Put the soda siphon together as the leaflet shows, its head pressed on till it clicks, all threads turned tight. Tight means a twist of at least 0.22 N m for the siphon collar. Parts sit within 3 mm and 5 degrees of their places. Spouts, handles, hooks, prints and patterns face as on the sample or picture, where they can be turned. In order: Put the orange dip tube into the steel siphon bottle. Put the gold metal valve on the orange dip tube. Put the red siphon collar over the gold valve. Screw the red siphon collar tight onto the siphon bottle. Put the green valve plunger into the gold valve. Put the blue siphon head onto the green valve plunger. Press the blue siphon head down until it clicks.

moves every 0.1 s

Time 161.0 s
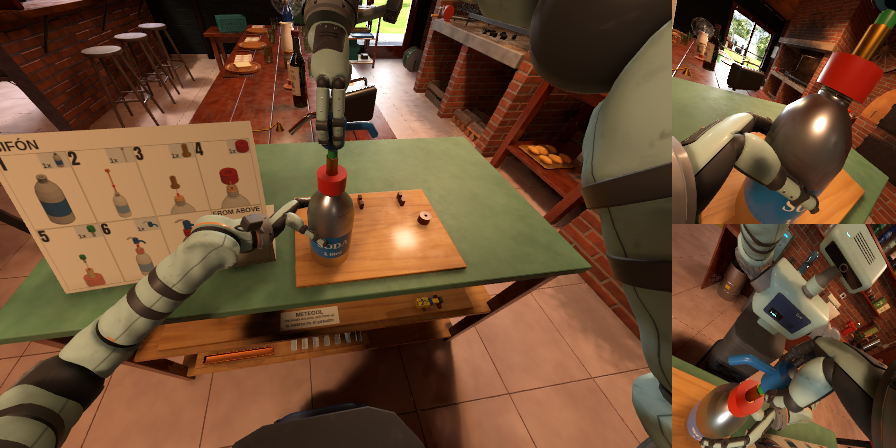C549 R498539324501600493488493401026t512519604i521558605m505558604e540502292 L495587325595531495495500400081t512512603i517412604m503412605e403603255

hold
hold
R501499497499500500500
hold
R501500497t503524493
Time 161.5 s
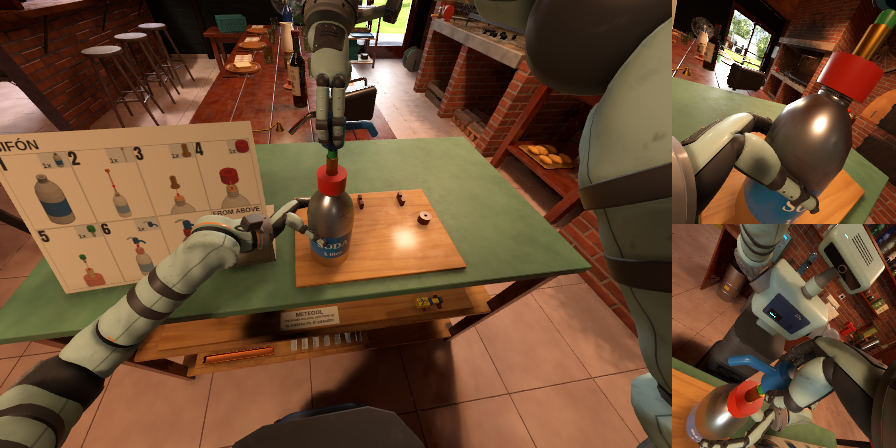C549 R497539324501600492488492401026t512519604i521558605m505558604e539503293 L495587325595531495495500400081t512512603i517412604m503412605e403603255

hold
hold
hold
R502501497
R502504497
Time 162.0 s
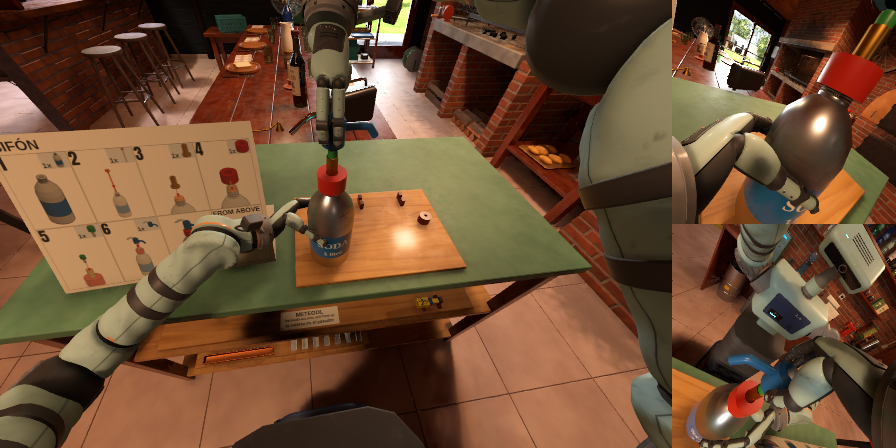C549 R498540324501600492488492401026t512519604i521558605m505557604e540503293 L495587325595531495495500400081t512512603i517412604m503412605e403603255

R501506498499501500500e503509506
R501508498498502500500e505511508
R501510498498502500500
R501510498498502500500
R501510498497503501500
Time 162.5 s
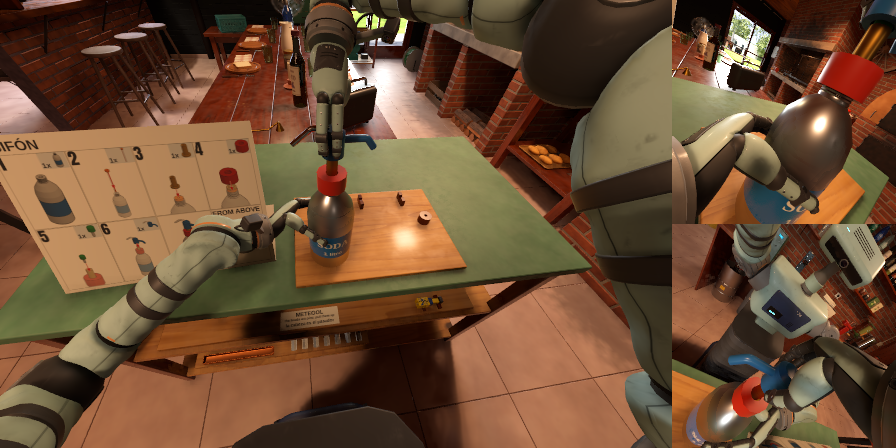C549 R498545324501599488485489402026t512519604i521558605m505557604e542506295 L495587325595531495495500400081t512512603i518412604m503412605e403603255

R501510498497503501500
R501507498
R501506498
hold
hold
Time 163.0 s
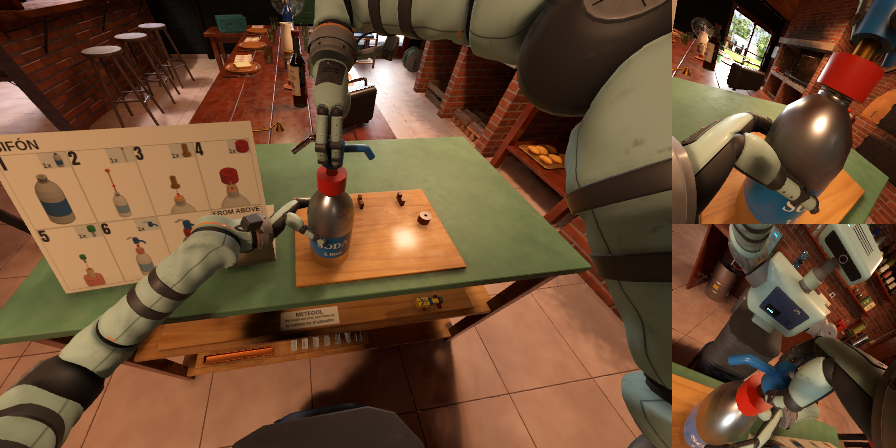C549 R497548324500599486483486403026t513518604i520558605m505557604e543508297 L495587325595531495495500400081t512512603i518412604m503412605e403603255

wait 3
Rt502512497i498494498m500494498
R502500498t500499500i500499500m500499500
R502499498i500501500m500501500
R501497498501499500500t500499500i500502500m500502500
R501489498504494500500t500499500i500502500m500502500
R501481497507490500500t500498500i500502500m500503500
R501478496509488501500t500494500i500506500m500508500
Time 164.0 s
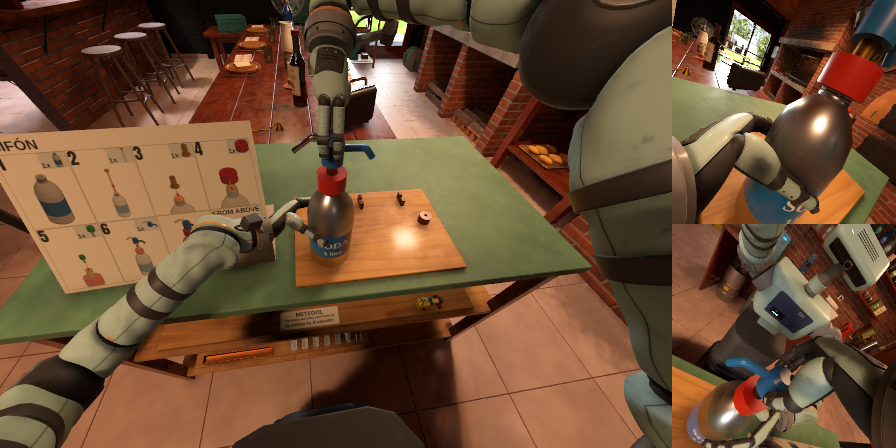C549 R498543324501600491491491401032t512516605i521561605m504561605e541505294 L495587324595531495495500400081t512512603i518412604m503412605e403603255

R501481496509489501500t500495500i500506500m501508500e479481481
R502489497t500497500m501505501e480485483
R501495497502498500500m501500501
Rt501500500i499501500
Rm500499500
